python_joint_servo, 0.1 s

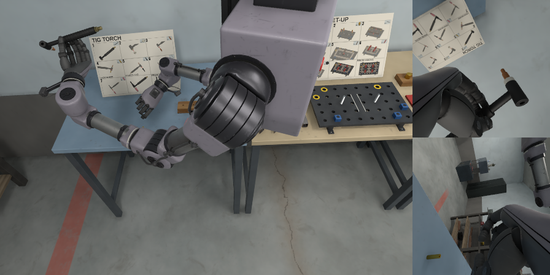R joints 17 3 77 69 -73 -125, 565 -101 966, 62 40 -68, -27 92 29, 9, tips 15 29 108, 22 63 110, 5 43 74, -11 40 66, -27 37 60. L joints 34 -8 67 -90 53 -77, 679 -6 1360, 43 -52 74, -30 69 66, 14, tips 16 -31 124, 22 -60 125, 5 -60 125, -12 -59 121, -30 -55 109. Torso joints 642. Base. Camera -70 531 1803, 29 -56 -78, -92 -38 -7
right.servo_j([0.301, 0.057, 1.335, 1.206, -1.272, -2.188])
right.gripper.move(0.009)
right.move_thumb(0.015, 0.029, 0.108)
right.move_index(0.022, 0.063, 0.110)
right.move_middle(0.005, 0.043, 0.074)
right.move_ring(-0.011, 0.040, 0.066)
right.move_little(-0.027, 0.037, 0.060)
left.servo_j([0.590, -0.144, 1.161, -1.579, 0.933, -1.341])
left.gripper.move(0.014)
left.move_thumb(0.016, -0.031, 0.124)
left.move_index(0.022, -0.060, 0.125)
left.move_middle(0.005, -0.060, 0.125)
left.move_ring(-0.012, -0.059, 0.121)
left.move_little(-0.030, -0.055, 0.109)
torso.move(0.642)
base.move(0.000, 0.000, 0.000)

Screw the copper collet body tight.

right.servo_j([0.284, 0.052, 1.319, 1.179, -1.250, -2.208])
right.move_thumb(0.015, 0.029, 0.109)
right.move_little(-0.027, 0.037, 0.059)
left.servo_j([0.595, -0.138, 1.133, -1.801, 1.048, -1.307])
left.gripper.move(0.000)
left.move_thumb(0.021, -0.069, 0.105)
left.move_index(0.020, -0.039, 0.116)
left.move_middle(0.005, -0.049, 0.121)
left.move_ring(-0.013, -0.056, 0.120)
